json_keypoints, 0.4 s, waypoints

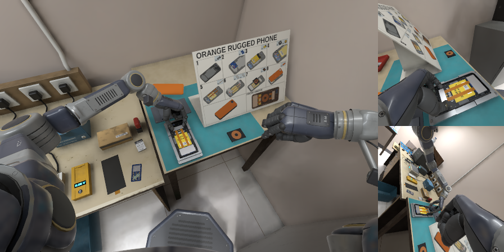R 349 -172 222, 23 40 -89, 11 90 43, 0, tips 21 44 80, 17 48 124, 6 43 74, -10 40 66, -22 39 60. L 476 92 39, -37 -20 -91, -47 88 0, 20, tips 15 -23 125, 15 -71 126, 6 -44 71, -10 -42 63, -22 -40 58. Base. Head 6 56. Camera 104 7 602, 55 6 -83, 11 -99 0
{"right": {"points": [322.2, -219.5, 329.1, 348.4, -181.0, 218.1, 350.6, -163.0, 226.6], "thumb": [21.2, 44.1, 80.3], "index": [17.4, 47.5, 124.1], "middle": [5.8, 43.4, 74.1], "ring": [-10.2, 40.3, 66.0], "little": [-22.3, 38.7, 59.9]}, "left": {"points": [521.1, 116.2, 147.3, 466.9, 110.1, 38.6, 485.7, 74.8, 38.6], "thumb": [15.1, -22.5, 124.5], "index": [15.4, -71.0, 125.5], "middle": [5.9, -44.2, 71.1], "ring": [-10.2, -41.6, 62.9], "little": [-21.6, -39.6, 57.5]}, "base": [0.0, 0.0, 0.000], "head": [0.106, 0.979]}

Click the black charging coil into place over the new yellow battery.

{"right": {"points": [322.2, -219.7, 329.0, 348.4, -181.2, 218.0, 350.6, -163.2, 226.5], "thumb": [21.2, 43.9, 80.7], "index": [17.4, 47.6, 124.1], "middle": [5.8, 42.9, 74.6], "little": [-22.3, 38.7, 59.8]}, "left": {"points": [520.8, 115.7, 153.7, 467.0, 110.1, 44.7, 485.5, 74.2, 44.9], "thumb": [15.2, -22.7, 124.6], "index": [15.2, -70.5, 125.5], "middle": [6.0, -44.1, 74.2], "ring": [-10.2, -41.1, 65.3], "little": [-21.5, -39.5, 58.6]}, "head": [0.103, 0.977]}
